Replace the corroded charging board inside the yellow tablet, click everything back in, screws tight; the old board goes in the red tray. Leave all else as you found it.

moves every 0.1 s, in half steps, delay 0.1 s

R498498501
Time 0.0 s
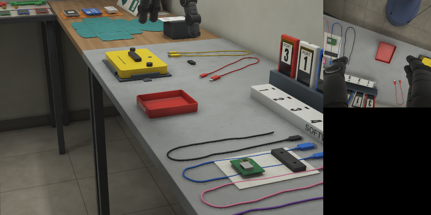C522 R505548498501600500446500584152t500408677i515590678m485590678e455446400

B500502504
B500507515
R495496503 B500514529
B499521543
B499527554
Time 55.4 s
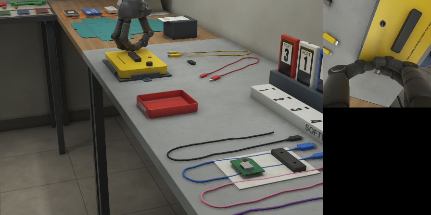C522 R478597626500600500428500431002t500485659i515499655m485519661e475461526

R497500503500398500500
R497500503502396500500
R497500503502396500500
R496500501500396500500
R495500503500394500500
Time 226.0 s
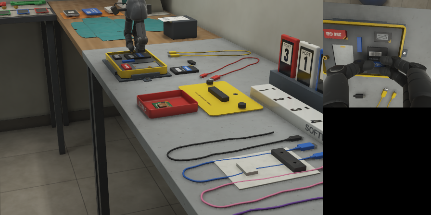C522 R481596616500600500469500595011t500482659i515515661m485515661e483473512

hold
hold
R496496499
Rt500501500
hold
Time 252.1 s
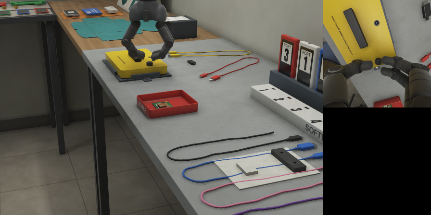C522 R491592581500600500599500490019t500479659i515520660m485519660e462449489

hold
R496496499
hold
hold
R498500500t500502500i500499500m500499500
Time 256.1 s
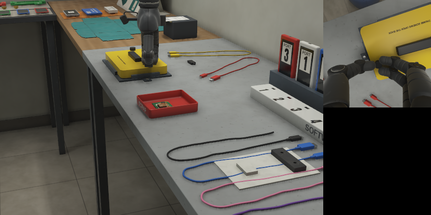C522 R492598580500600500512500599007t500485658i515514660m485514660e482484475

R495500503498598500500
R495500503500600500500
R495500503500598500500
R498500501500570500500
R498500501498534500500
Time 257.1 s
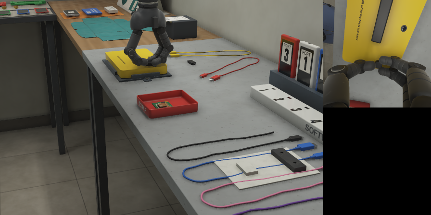C522 R491598580500600500587500550007t500485658i515514660m485514660e484487475

R498494500502434500500t500498500i500502500m500502500
R498494500502418500500t500497500i500503500m500504500
R500496500500412500500t500497500i500503500
R500496500500406500500
R500498498500402500500i500502500e490480508
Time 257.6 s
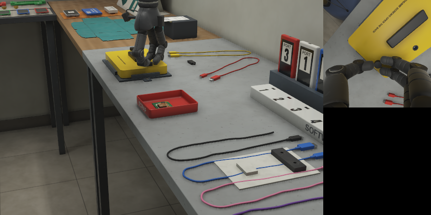C522 R492597580500600500538500592014t500481658i515517660m485517660e480480476

R499498498500402500500m500501500
R498496500500402500500
R500496500502402500500
R500498500502402500500
R500496500500404500500
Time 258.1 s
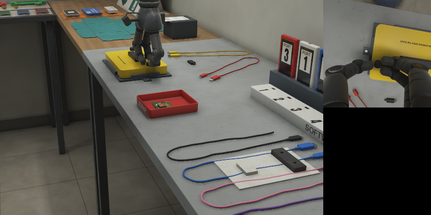C522 R492597580500600500452500588016t500480658i515518660m485518660e477474478

R498496501500408500500
R498496501500406500500e501496506
R498498501502404500500
R500498500502400500500
R498496501500398500500
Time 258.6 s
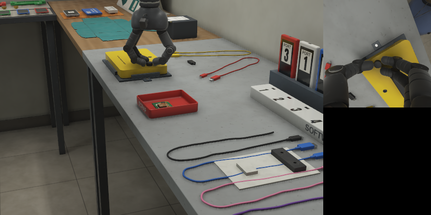C522 R492597581500600500402500520016t500480658i515518660m485518660e476470480

R496496501500398500500
R496496501500398500500
R498496500502398500500
R498496501502398500500
R496498501502398500500
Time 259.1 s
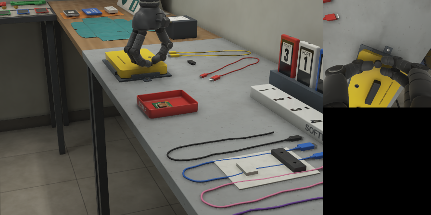C522 R492597581500600500425500434016t500480658i515518660m485518660e472464483

R496498501502398500500
R496496501502398500500
R496496499500398500500e483474519
R494496499500398500500
R494496499502398500500
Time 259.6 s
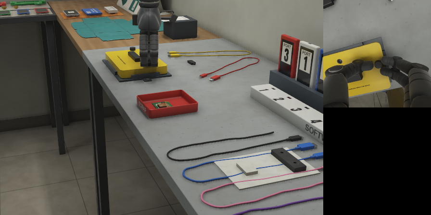C522 R492597581500600500508500400016t500480658i515518660m485518660e468457487

R495496497502396500500
R495498497502398500500t500499501
R494500499500398500500
R497498497500398500500e484476525
R497498497500398500500
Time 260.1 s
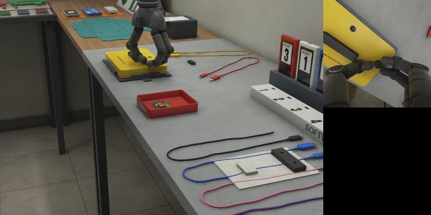C522 R491597581500600500585500447016t500480659i515518660m485518660e464450492

R497496497502398500500
R497496495502424500500
R499496498502464500500
R498496500500492500500
hold
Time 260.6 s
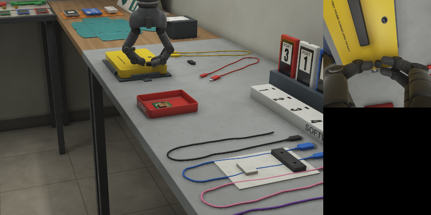C522 R491597581500600500600500507016t500480659i515518660m485518660e459445495

Rt500501500i500499500m500499500
R496498499t500505500i500495500m500495500
R496500499e516518492
R498500500500502500500t500505500i500495500m500495500e525526483
Rt500498500i500495500m500500499e525528481
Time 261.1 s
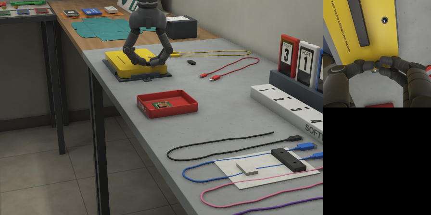C522 R491598581500600500600500507009t500483659i515515660m485515660e460446495

R498500500500502500500t500503497i500497498m500497498
R498500500500504500500t500510493i500493495m500492495
R496498499500512500500t500516490i500489493m500487493
R498496500500524498500t500512493i500492495m500490495
R498496501500550498500t500512494i500491495m500489495
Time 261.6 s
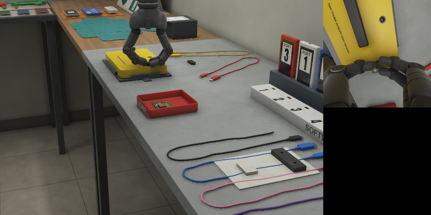C522 R491598581500600500600500502007t500484657i515512659m485514659e463449492

R500496502500578500500t500512493i500490494
R500496502500594500500t500514491i500488493m500487493
R500496502500598500500t500515491
R500496500500600500500t500516491i500487493m500486493
R500496500500600500500
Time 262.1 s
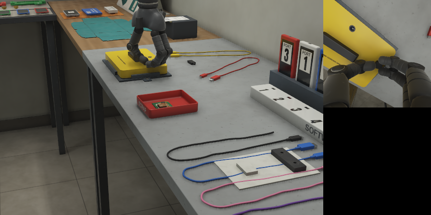C522 R491598581500600500573500432005t500485657i515512660m485514659e467454489

R500496500498600500500
R500498500499600498500
R500498498499602498500
R499498498500600498500
R499498498500602498500
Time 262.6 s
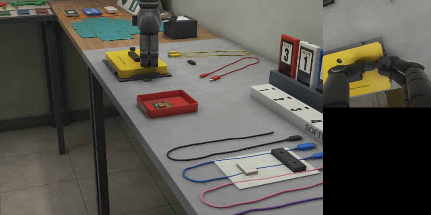C522 R492598581500600500491500400005t500485658i515512660m485513660e471461485

R499498498499600498500
R499498498498600500500
R499498498498600500500
R497498497499600498500
R497498497499598498500i500486491m500486492
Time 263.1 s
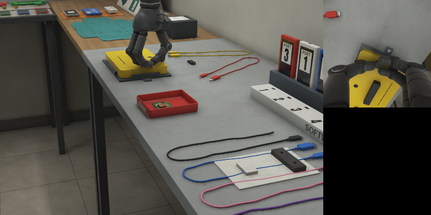C522 R492598581499600500416500445005t500485658i515512660m485513660e475469481

R497496497498596500500e505508497
R497496497498596500500
R495496497499598498500
R494496499498598500500e512522493
R494496499498600500500
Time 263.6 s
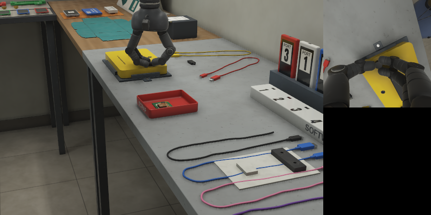C522 R493598580500600501404500529005t500485658i515512660m485513660e477473478

R494496499498602500500
R494496501498600500500
R494496501500602500500
R494496501500600500500
R494496501500600502500
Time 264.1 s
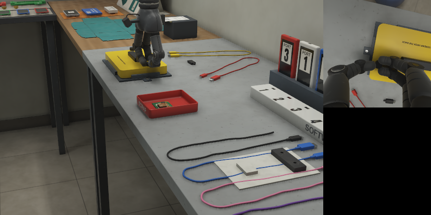C522 R492598580501600501465500594005t500485658i515512660m485513660e480478476

R496496501498600501500
R495496503498600500500
R495496503500600500500
R495496503500600500500
R495496503500600502500
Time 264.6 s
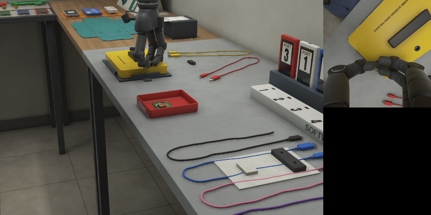C522 R491598580501600500552500585005t500485658i515512660m485513660e482484475

R495496503500590500500
R497496503500552500500
R498496501
R498496501502502500500
hold
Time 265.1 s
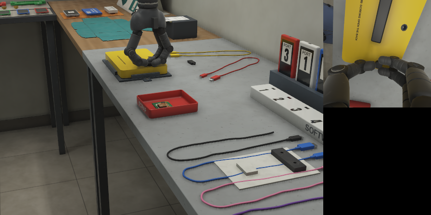C522 R491598580500600499587500549005t500485658i515512660m485513660e483486476

hold
R498494501500494502500t500510495i500490494m500491495e495486503
R498492501500486502500t500502499i500498499m500498499e486468505
R498490501502460500500t500499500i500501500m500501500e482460506
R498492500502434500500t500498500i500502500m500503500e485470503
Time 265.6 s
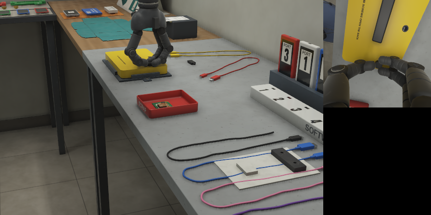C522 R491598580500600499585501552005t500485658i515512660m485513660e482483476

R498492500502418500500t500497500i500503500m500504500
R498494500502410500500t500496499i500503499m500504499
R500494500502404500500i500503499m500504500
R500496498500402500500t500499500i500503500m500502500
R500498498500402500500i500502500
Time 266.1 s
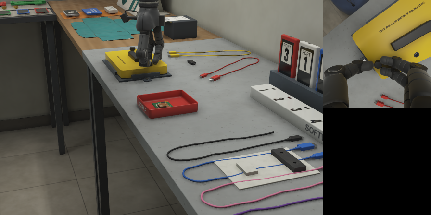C522 R492597580500600500521500598015t500480658i515517660m485518660e479476477

R498498500502402500500
R500496500502406500500
R500496500500408500500
R500496500500408500500e499494506
R498498501502404500500
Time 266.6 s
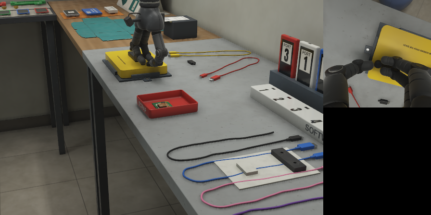C522 R492597580500600500447500585016t500480658i515518660m485518660e476471480

R498498501502402500500
R498496501500400500500
R498496501500398500500
R498496501502396500500
R498496500502396500500
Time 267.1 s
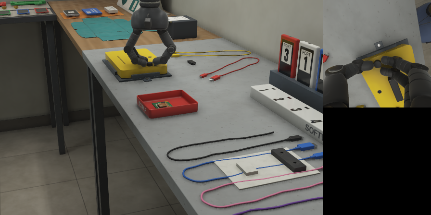C522 R492597581500600499400500503016t500480658i515518660m485518660e474466482

R498496500502398500500
R496498501502398500500
R496496501502398500500
R496496501502398499500e486474517
R496496499502398499500
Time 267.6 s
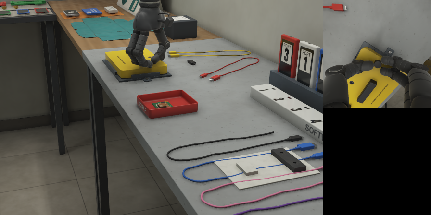C522 R492597581499600500438500421016t500480658i515518660m485518660e470460485

R494496501500398500500
R494498501500398500500
R496498499500396500500
R497498497502398500500
R497496497502398500500
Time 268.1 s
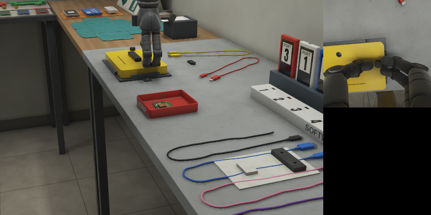C522 R492598581500600500518500402016t500480658i515518660m485518660e466453491

R493496496501398502500t500499501e483478521
R492498498500396500500
R494498499500398500500
R497498497500398500500
R499496496502396500500
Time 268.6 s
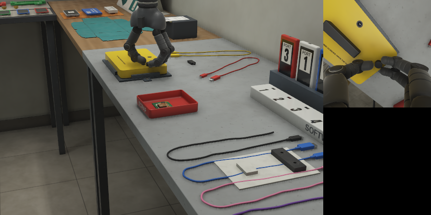C522 R491598581500600500593500463016t500480659i515518660m485518660e460446496

R499496498502422500500
R497496497500464500500
R498496500500492500500
R498496500
Rt500501500i500499500m500499500
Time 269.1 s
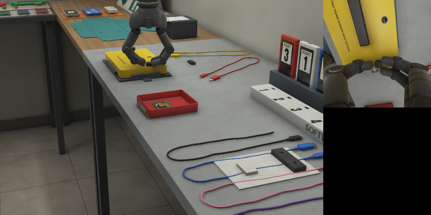C522 R491597581500600500600500507016t500480659i515518660m485518660e457442499

R496498499t500505500i500495500m500495500
R498500500e516518492
R498500500500502500500t500504500i500495500m500495500e523526483
Rt500499500i500500499m500495500e523528481
R498498500500502500500t500503498i500497498m500498499
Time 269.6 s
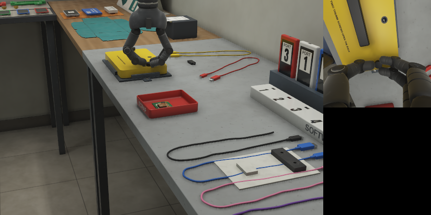C522 R491598581500600500600500506009t500483659i515515661m485514660e459445496

R498498500500504500500t500510494i500492495m500493496
R496498499500512500500t500516490i500487493m500489493
R496498499500524500500t500514492i500488494m500490494
R498498501500550500500t500514491i500487493m500488493
R498498501498578500500t500515492i500486493
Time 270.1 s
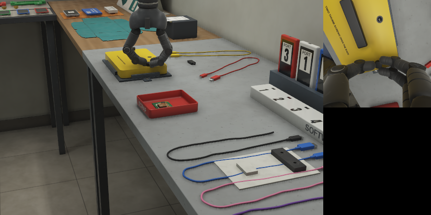C522 R491598581500600500600500493007t500484658i515514660m485513660e461447494

R498498501498594500500t500516490i500485492m500486492
R500498502500600500500
R500498502500600498500
R500498500500602500500
R500498500500602500500
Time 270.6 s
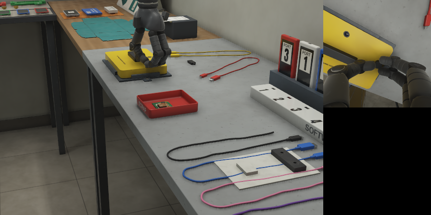C522 R491598581500600500560500420007t500485658i515514660m485513660e465453490

R500498500500600500500
R500498500498602500500
R500498500498602500500
R500498498500600500500
R500498498500600500500
